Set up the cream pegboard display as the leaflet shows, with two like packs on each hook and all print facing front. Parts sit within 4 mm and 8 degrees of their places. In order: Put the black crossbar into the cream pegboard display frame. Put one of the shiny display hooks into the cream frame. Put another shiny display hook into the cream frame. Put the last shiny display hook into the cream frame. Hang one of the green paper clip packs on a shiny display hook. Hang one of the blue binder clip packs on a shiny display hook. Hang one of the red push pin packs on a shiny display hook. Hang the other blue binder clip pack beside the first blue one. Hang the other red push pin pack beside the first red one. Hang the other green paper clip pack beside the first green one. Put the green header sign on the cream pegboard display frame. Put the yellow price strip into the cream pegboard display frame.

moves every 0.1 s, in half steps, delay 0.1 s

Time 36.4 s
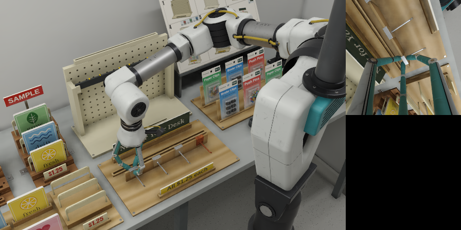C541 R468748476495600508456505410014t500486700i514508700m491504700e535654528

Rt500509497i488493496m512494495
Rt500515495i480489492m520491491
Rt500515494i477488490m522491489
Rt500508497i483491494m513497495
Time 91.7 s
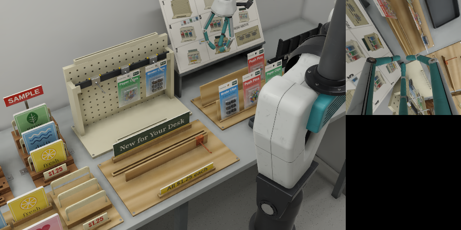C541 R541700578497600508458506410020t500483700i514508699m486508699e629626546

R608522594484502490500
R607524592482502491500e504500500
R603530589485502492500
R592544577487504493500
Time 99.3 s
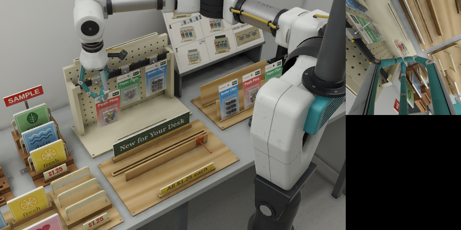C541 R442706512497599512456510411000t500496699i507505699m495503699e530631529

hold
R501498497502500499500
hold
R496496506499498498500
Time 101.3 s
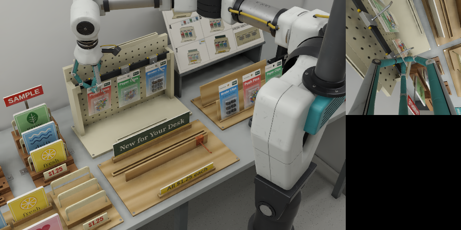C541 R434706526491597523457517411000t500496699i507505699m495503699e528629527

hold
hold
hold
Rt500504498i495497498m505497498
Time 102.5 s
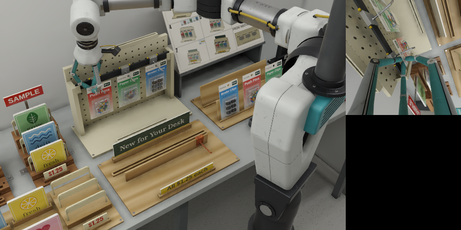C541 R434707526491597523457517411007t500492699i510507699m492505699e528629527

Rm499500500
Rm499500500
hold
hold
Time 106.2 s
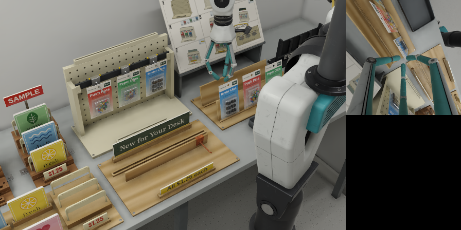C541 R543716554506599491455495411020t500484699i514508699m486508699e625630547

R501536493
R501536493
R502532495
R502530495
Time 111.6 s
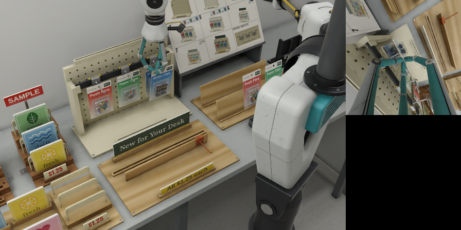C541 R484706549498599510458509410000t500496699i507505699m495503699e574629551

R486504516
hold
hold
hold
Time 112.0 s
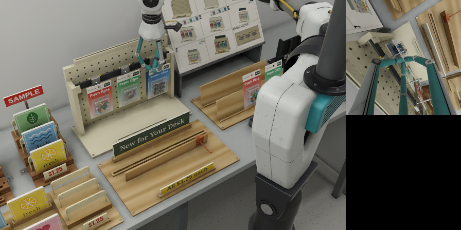C541 R482707552498600510458508410000t500496699i507505699m495503699e572630550

hold
Rt500504499i494496498m505497498
Rt500501500i500500501m500500501
Rt500499500i501500500m499500500
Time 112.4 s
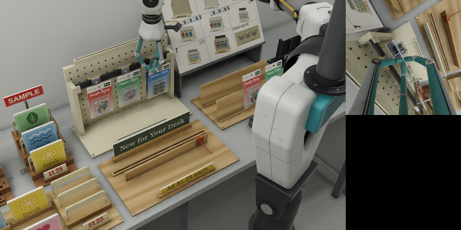C541 R482707552498599510458508410000t500495699i507505700m495503699e572630550

Rt500498500i501501500m499501500
Rt500498499i501501499m498501499
Rt500497499i502501499m498501499
Rt500497500i503502500m497502500
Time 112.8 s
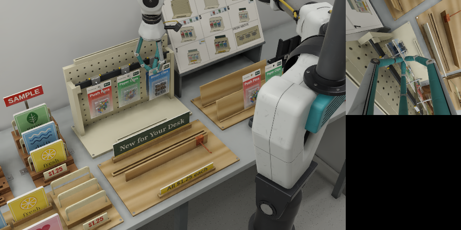C541 R482707552498599510458508410005t500493699i509506700m493504699e572630550

Rt500496501i502501500
Rm498501501
Ri500499500
Rt500499500m499501500
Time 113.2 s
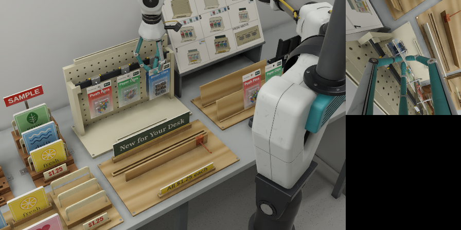C541 R482707552498599510458508410011t500489699i511507700m490506699e572630550

Rt500499500
R502496495m499500500
hold
hold
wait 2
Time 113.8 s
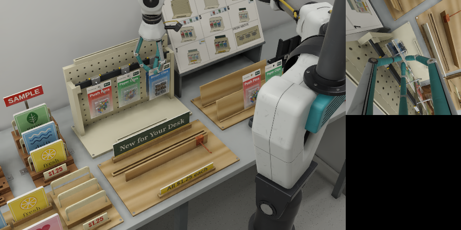C541 R482707551498599510458508410012t500488699i511506700m489506700e572630550

R501482497
R501468497
R507454496
R518454495t500497500i502501500m497502500
R544458498t500496500i503502500
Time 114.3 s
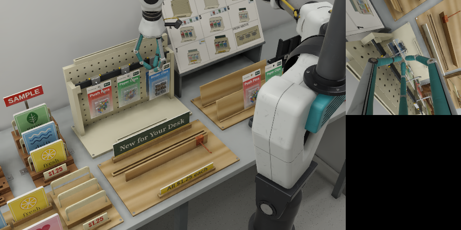C541 R483703551498599510458508410012t500488699i511506700m489506700e572628550

R574466501499500498500m497502500
R606472501
R625476504497500499500
R637484510496500497500e635490506
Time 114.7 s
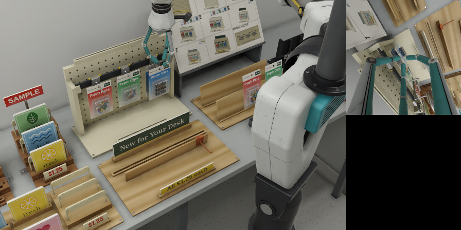C541 R492698552498599510458508410020t500484699i514508700m486508700e582626552

R640492517494500496500
R640502524491502496500
R637512527488502495500
R635520533488502495500
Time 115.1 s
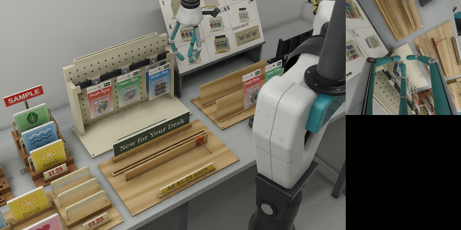C541 R512696554499600508458507409020t500484699i514508700m486508700e604625552

R634524536487502493500
R633526538487502493500
R634528540486502494500
R632530539486502494500
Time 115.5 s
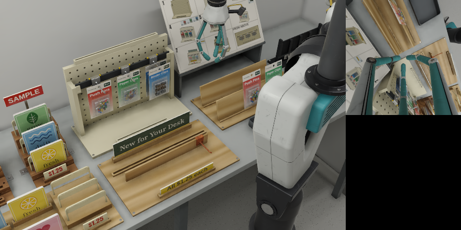C541 R534699559502600502457502410020t500484699i514508700m486508700e623627548

R627538539487502493500
R609550535490502494500
R586562528494502496500
R556562519496502497500
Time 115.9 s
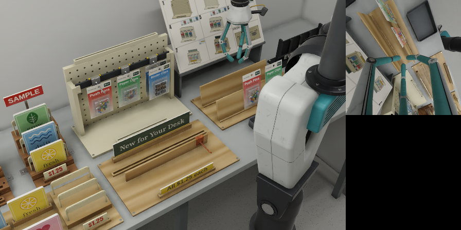C541 R557706566505600493456496410020t500484699i514508700m486508700e637627542

R534554510
R515534504
R505516502500500500500
hold
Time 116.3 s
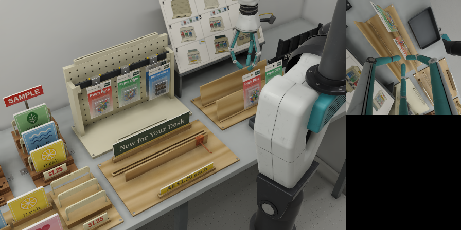C541 R565715569506599491455495411020t500484699i514508700m486508700e641628540

hold
hold
R501512493
R503526492
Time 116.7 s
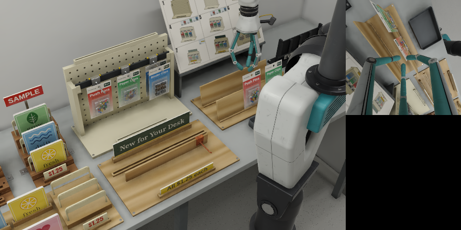C541 R565717569506599491455494411020t500484699i514508700m486508700e641629540

R504534491
R503534492
R503532492
R501528493
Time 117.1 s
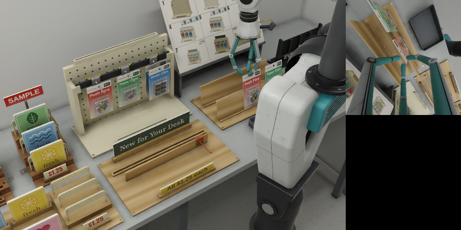C541 R566721569506599491455495411020t500484699i514508700m486508700e641629540

R502518495
hold
hold
hold
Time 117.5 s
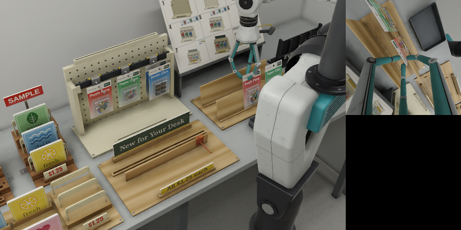C541 R566725568506599491455494411020t500484699i514508700m486508700e640630540

hold
Rt500505500i495497500m505497500
hold
Rt500505500i495497500
Rt500505500i495497500m505497500
Rt500505500i495497500
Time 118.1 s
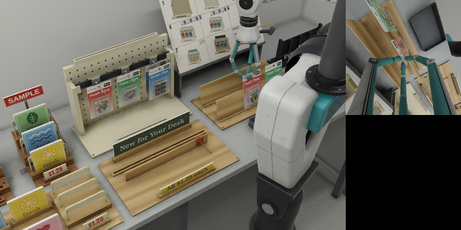C541 R566725568506599491455494411010t500488699i510506700m490506700e640630540

Rt500505500i495497500m505497500
Rt500505500i499500499m505497500
Rt500502499i496498498m503499499
Rt500505497i490494496m508496496
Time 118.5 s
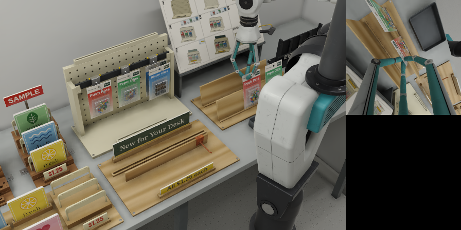C541 R566725568506599491455495411002t500493700i508505701m494503700e640630540

Rt500508496i486492494m511494494
Ri487492495
hold
hold
R498482501
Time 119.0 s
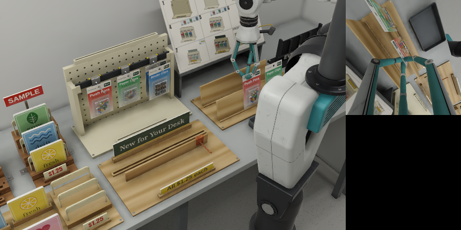C541 R566725568506599491455494411000t500494699i507504700m495502699e640630540

R495466503
R496456504503500501500
R496452502506500504500
R497440499513500504500
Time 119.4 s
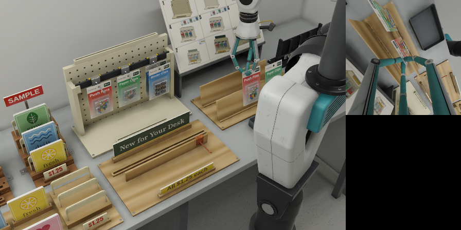C541 R565721569506599491456495411000t500494699i507504700m495502699e641629540

R494420496520498508500
R478400491525498510500
R456392484528498511500
R422414470522498509500
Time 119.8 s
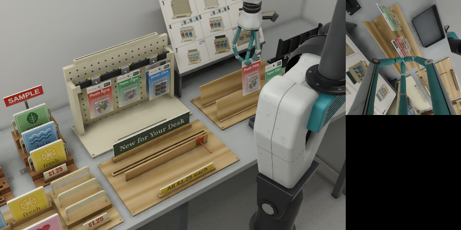C541 R563709570501600502456502410000t500494699i507504700m495502699e645627538

R393446457514498506500
R372476450508500503500e409500550
R364492447e392498552
R363496446503500501500e384496549
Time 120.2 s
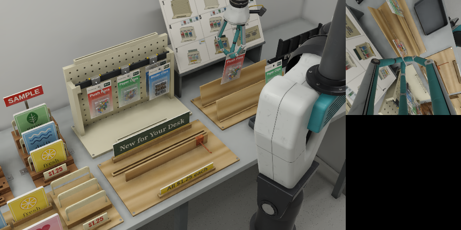C541 R546700564498599511457509410000t500494699i506504700m495502699e638627542

R364498443504500503500
R365500440
R366500438
R368502434
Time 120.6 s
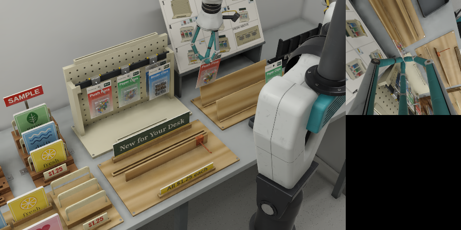C541 R524700556497599512456510411000t500494699i506504700m495502699e617626550

R372502428
R374502422501500502500
R376502419e371504498
R377502416e369502490
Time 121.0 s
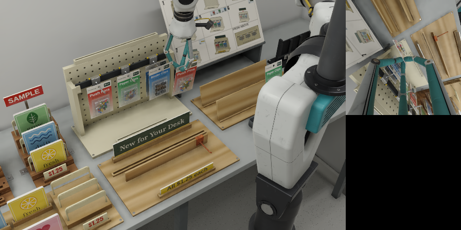C541 R503701545497599512456510411000t500494699i506504700m495502699e595628553

R379502415e370500482
R379504415
R380504417
R378502418
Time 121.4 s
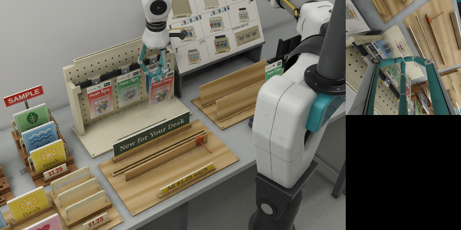C541 R483702532497599512456510411000t500494699i506504700m495502699e572628550

R378502418
R377504421
R377506425
R382508438
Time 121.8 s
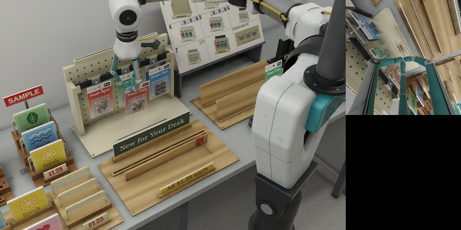C541 R466703521497599512456510411000t500494699i506504700m495502699e551629543

R392510454
R411510471
R435508481
R462504490
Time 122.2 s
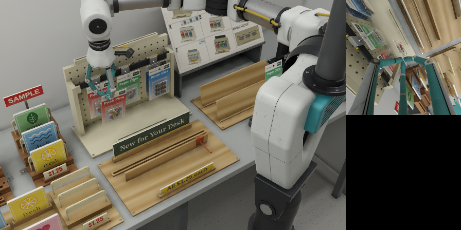C541 R446705513498599512456510411000t500494699i506504700m495502699e534630532

hold
hold
hold
R501498497
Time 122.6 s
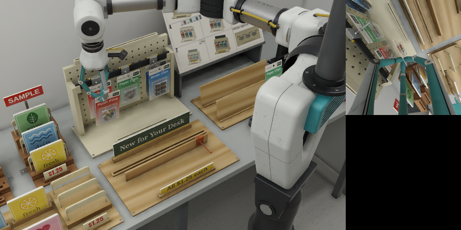C541 R442705512497599512456510411000t500494699i506504700m495502699e530630529

hold
hold
R495498507499498498500
R488498517496496497500
R484498521496496497500
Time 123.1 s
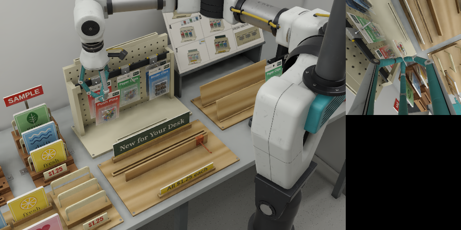C541 R442705512497599512457510410000t500494699i506504700m495502699e530631529

R486500521498496496500
R487500518
R487500518
R485500519500500500500
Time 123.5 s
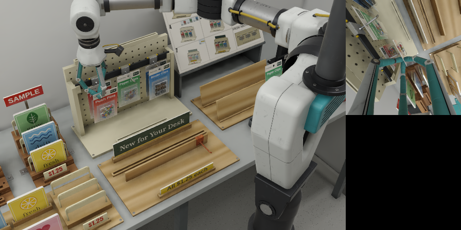C541 R440706516499599511459509409000t500494699i506504700m495502699e528631527

R484502521
R485504519
R488504515
hold
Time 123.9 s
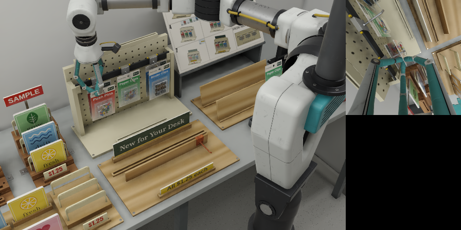C541 R437706520499599510459509409000t500494699i506504700m495501699e527631526

R496500502
hold
hold
R501498497500500500500
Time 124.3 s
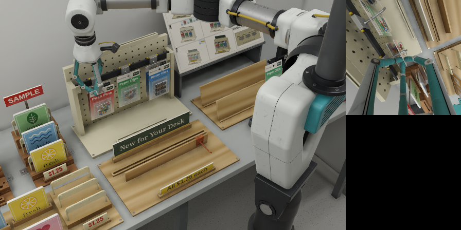C541 R436707521499599510459509409000t500494699i506504700m495501699e526631525

hold
Rt500504499i494496498m505498498
Rt500499500i500500501m500500501
Ri501500500m499500500
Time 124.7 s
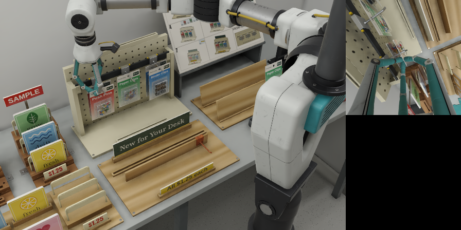C541 R436707521499599510459509409000t500494699i507504700m495502699e526631525

Rt500498500i501501500m499501500
Rt500498500i501501499m498501499
Rt500497500i502501500m498502500
Ri503501500m497502500
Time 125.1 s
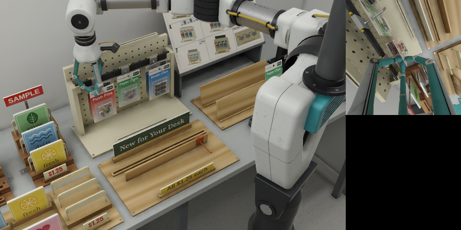C541 R436707521499599510459509409005t500491699i508505700m493503699e526631525

Rt500498500i503501499m497502500
Rm498502500
Rt500499500i500500499
Rm499501500
Rt500499500m499501500
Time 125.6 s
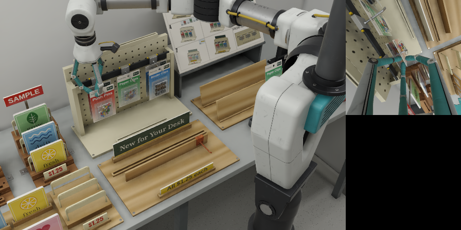C541 R436707521499599510459509409011t500488699i511506699m490505699e526631525

R500498496
hold
R502496495
hold
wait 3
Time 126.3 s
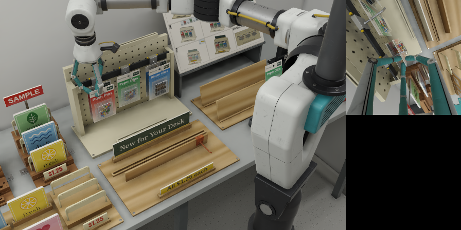C541 R437707521499599510459509409013t500488699i511506699m489506699e526631525

R500482496
R501466497
R508454498
R523456502t500496500i503502500m497502500
R553464512
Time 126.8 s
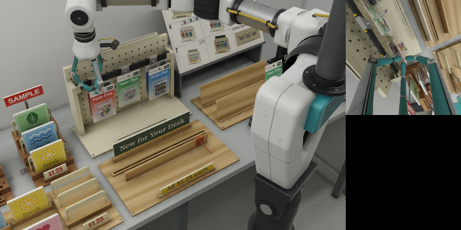C541 R436704521499599510459509409013t500488699i511506699m489506699e526629525

R582474521
R612480531
R631482537
R640480539
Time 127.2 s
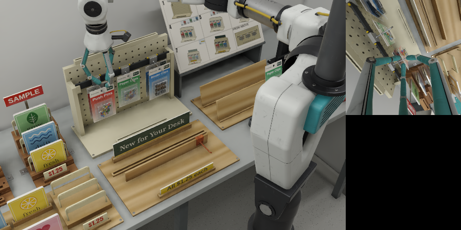C541 R447698524498599511459509409020t500484699i514508699m486508699e537627534

R642482538
R643484540
R641488541496500497500
R640492546e637494541
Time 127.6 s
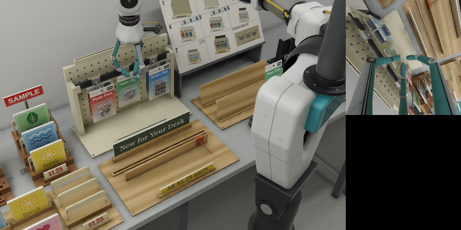C541 R470696531498599511459509409020t500484699i514508699m486508699e558627546

R639496549496500496500
R637502554496502496500
R636506557493502495500
R635510560493502495500
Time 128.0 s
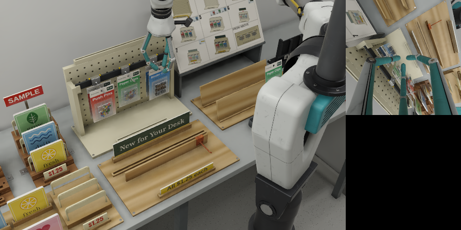C541 R493695539499600509459507409020t500484699i514508699m486508699e580626552

R633512561491502496500
R633514561
R634514562494502496500
R633512561494502496500
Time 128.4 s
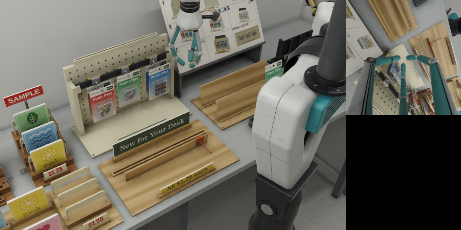C541 R512697548500600505458505409020t500484699i514508699m486508699e603628552

R633512561493502495500
R633512561493502495500
R634512562494502496500
R634514562492502497500
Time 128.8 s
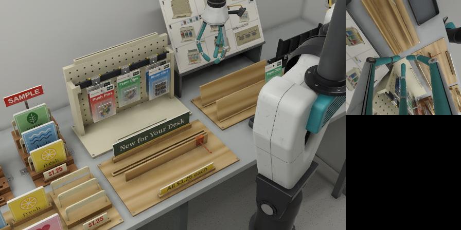C541 R536700560502600501457501410020t500484699i514508699m486508699e623628548

R634514562492500497500
R634512562494500496500
R633514561494502496500
R632514561494502496500
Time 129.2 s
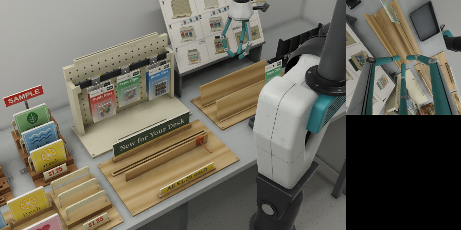C541 R558703570504600496457498410020t500484699i514508699m486508699e639627541

R630522558494502496500
R615538554
R594554545496500497500
R564558530
